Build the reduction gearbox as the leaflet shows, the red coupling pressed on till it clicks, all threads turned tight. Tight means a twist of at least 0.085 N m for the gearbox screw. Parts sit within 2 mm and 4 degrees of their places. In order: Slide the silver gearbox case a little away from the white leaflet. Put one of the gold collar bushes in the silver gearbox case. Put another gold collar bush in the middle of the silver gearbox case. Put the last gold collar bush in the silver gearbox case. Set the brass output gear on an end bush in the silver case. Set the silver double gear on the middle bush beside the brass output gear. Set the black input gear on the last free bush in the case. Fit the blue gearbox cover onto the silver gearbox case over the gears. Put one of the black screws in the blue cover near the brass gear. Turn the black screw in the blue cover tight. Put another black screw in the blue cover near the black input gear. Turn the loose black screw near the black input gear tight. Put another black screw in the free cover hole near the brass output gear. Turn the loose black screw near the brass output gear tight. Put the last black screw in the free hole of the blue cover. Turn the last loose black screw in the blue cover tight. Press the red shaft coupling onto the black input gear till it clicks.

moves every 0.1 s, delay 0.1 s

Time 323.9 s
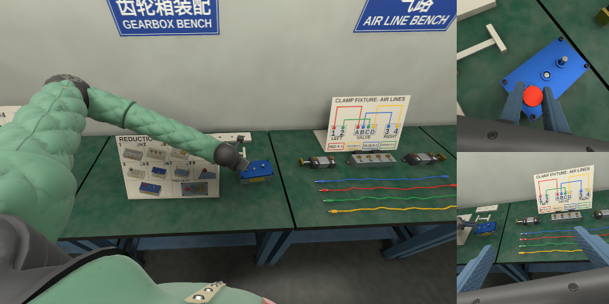C547 R663556280483550585598499520110e654636172 L519666385542579546574500432025e381569370 E516547

L509512508
L504511505
L501508501e507506502
L499506500e506503502
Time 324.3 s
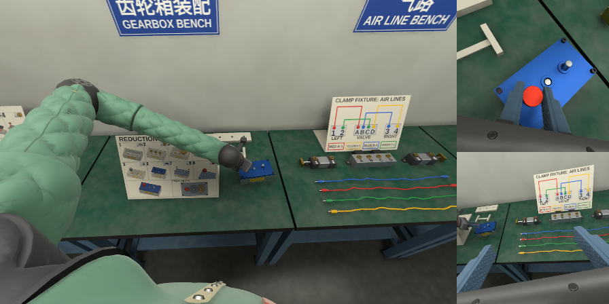C547 R663556280483550585598499520110e654636171 L522671388541579546574500432025e385573371 E516547

L499506499e506503502
L499507499
L499508499
L499510499
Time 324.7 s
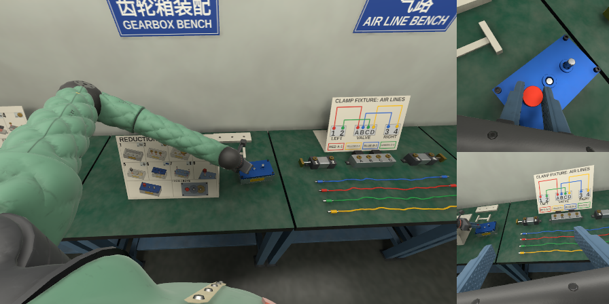C547 R663556280483550585598499520110e654637172 L522674388542578546574500432025e386575371 E516547

L498511499
hold
hold
hold
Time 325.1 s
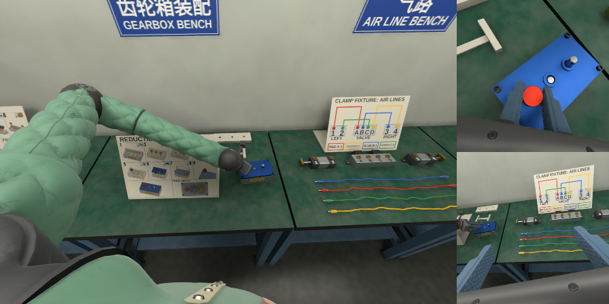C547 R663557280483550585598499520110e654636172 L522676388542578546574500432025e386577371 E516547

hold
L499503499
L499500499
L499496499
L499493499e504494503
hold
L499495499
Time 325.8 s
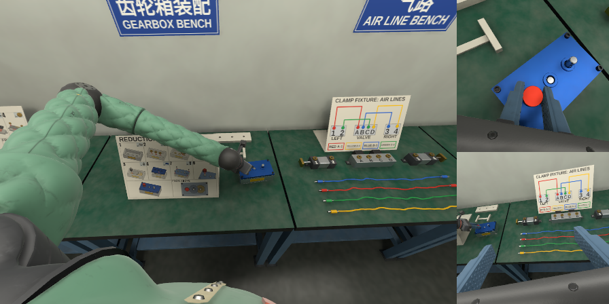C547 R663556280483550585598499520110e654636171 L522675388541579545574500432025e387575371 E516547

hold
hold
L499498499
L499501499
hold
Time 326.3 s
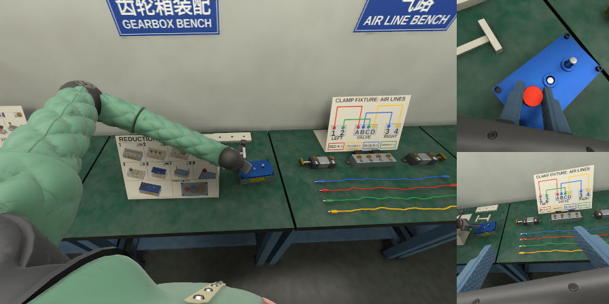C547 R663556280483550585598499520110e654636171 L522675388541579546574500432025e387575371 E516547

hold
hold
L499499500500500500535
hold
hold
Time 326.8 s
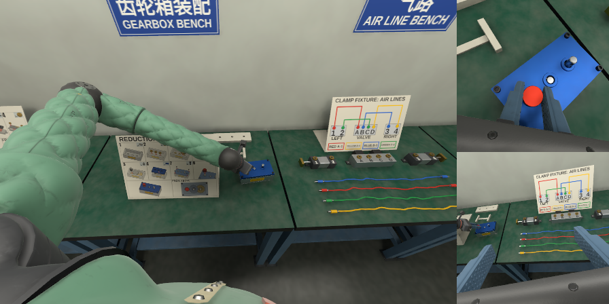C547 R663556280483550585598499520110e654636171 L522675388541579546574500432031e387575371 E516547

L498499499
hold
hold
L499498499
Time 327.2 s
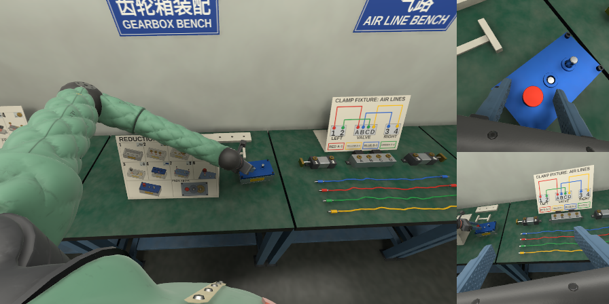C547 R663556280483550585598499520110e654636171 L522675388541579546574500432060e386575371 E516547

L499492498
L499485495
L499476489e499487502
L498469482e498483502
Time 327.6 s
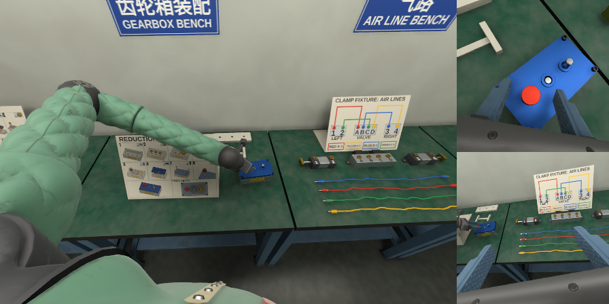C547 R663556280483550585598499520110e654636171 L522671387541579546574500432060e386574371 E516547

L494460479e493479500
L490456479e487478497
L485454485e482475494
L482458491e479475492
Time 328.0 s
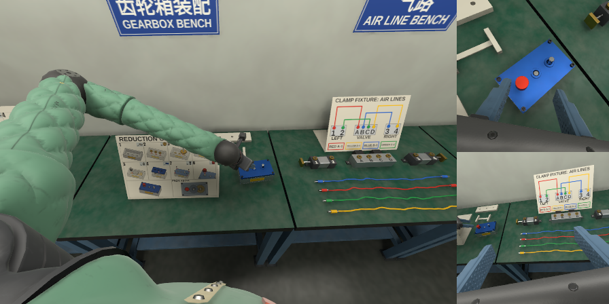C547 R663556280483550585598499520110e654636172 L518653378542578546574501432060e379563369 E516547

L481471497e482479492
L484480499e485485493
L491491500e494493497
hold
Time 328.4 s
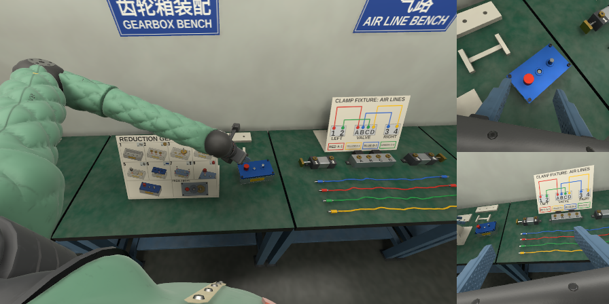C547 R664556280483550585598499520110e654636172 L513644378542579546574500432060e373557366 E516547

hold
hold
hold
L498498499
hold
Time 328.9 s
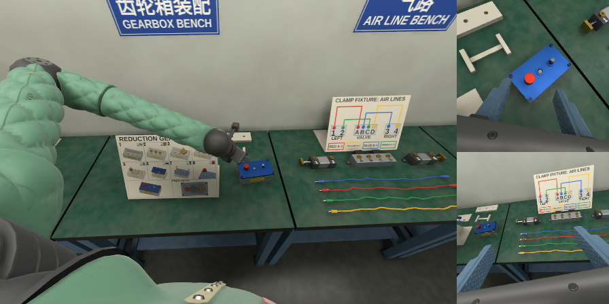C547 R664556280483550585598499520110e654636172 L513644378541579546574500432060e372557366 E516547

hold
hold
hold
hold
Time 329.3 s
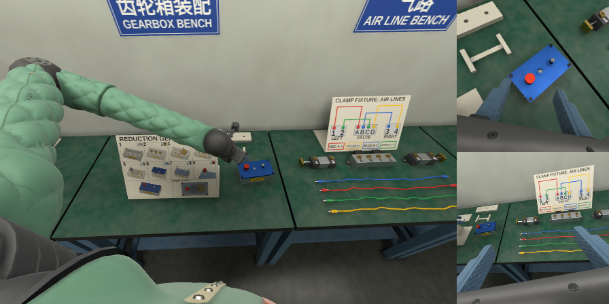C547 R664556280483550585598499520110e654636172 L513644378541579546574500432060e372557366 E516547

hold
hold
hold
hold
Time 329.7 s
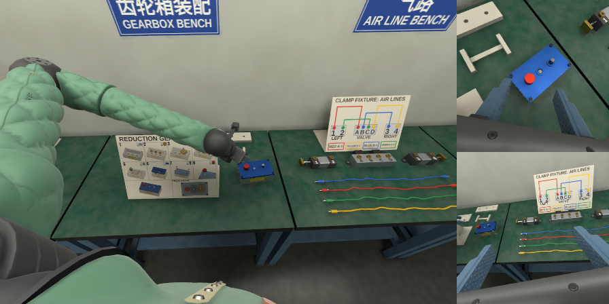C547 R664556280483550585598499520110e654636172 L513644378541579546574500432060e372557366 E516547

done
